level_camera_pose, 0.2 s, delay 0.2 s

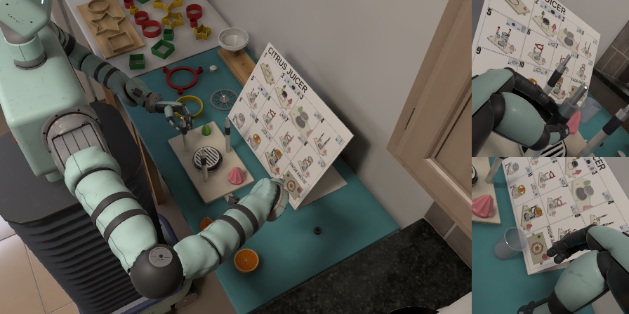R 82 1007 593, -1 100 0, 35 0 94, 65, tips 12 0 104, 17 78 106, 4 78 105. L -165 1072 897, 40 22 -89, -91 0 -41, 10, tips 13 -28 104, 16 -50 105, 3 -51 104. Base. Camera 1999, -1 81 59, 100 1 0
R521752398499600500535500594065t500500500i500500500m500500500 L459768474540522411409500459010t500500500i500500500m500500500 B500500500

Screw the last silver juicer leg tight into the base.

Rm500501501 L459768475524522406403501475000t503472487i501520490m500510496
